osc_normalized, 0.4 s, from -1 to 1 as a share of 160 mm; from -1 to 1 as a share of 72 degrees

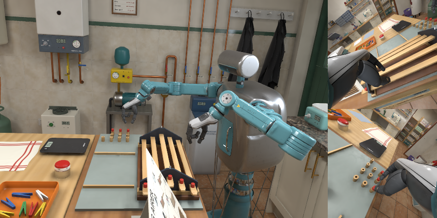R 659 -151 964, 2 17 -99, 100 -8 0, 12, tips 15 28 125, 15 66 125, 6 44 74. L 409 303 1048, 1 -18 -98, -100 -7 0, 12, tips 15 -27 125, 15 -66 126, 7 -44 74. Base. Camera 743 1296 1516, -18 -93 -31, -98 17 6

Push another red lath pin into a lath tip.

[0.000, 0.000, 0.000, 0.000, 0.000, 0.000, 0.76, 0.000, 0.000, 0.000, 0.000, 0.000, 0.000, 0.000, 0.000, 0.000, 0.000, 0.000, 0.000, 0.000, 0.000, 0.000, 0.73, 0.000, 0.000, 0.000, 0.000, 0.000, 0.000, 0.000, 0.000, 0.000, 0.011, -0.003, -0.002]
